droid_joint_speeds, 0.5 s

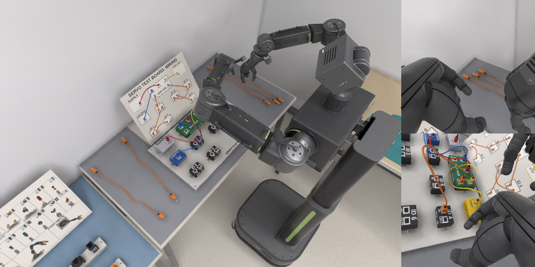R joints 87 58 -96 107 95 -55 2, 480 -181 1008, -26 -1 -97, 66 73 -18, 19, tips 13 17 105, 13 62 106, 5 37 62, -8 34 56, -18 33 50. L joints 101 12 -109 84 89 -32 58, 553 -128 1073, -20 -38 -91, -88 47 0, 22, tips 12 -15 104, 13 -63 105, 5 -36 63, -8 -34 55, -18 -33 50. Torso joints 789. Base. Camera -21 725 2067, 37 -40 -84, -75 -66 -2

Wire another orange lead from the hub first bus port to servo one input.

[-0.28, 0.53, 0.07, 0.11, 0.35, 0.08, -1.35, 0.76, 0.000, 0.000, 0.000, 0.000, 0.000, 0.000, 0.000, 0.000, 0.000, 0.000, 0.000, 0.000, 0.000, 0.000, 0.000, -0.01, 0.00, 0.00, -0.01, 0.01, 0.00, -0.02, 0.73, 0.000, 0.000, 0.000, 0.000, 0.000, 0.000, 0.000, 0.000, 0.000, 0.000, 0.000, 0.000, 0.000, 0.000, 0.000, 0.000, 0.000, 0.000, 0.000]
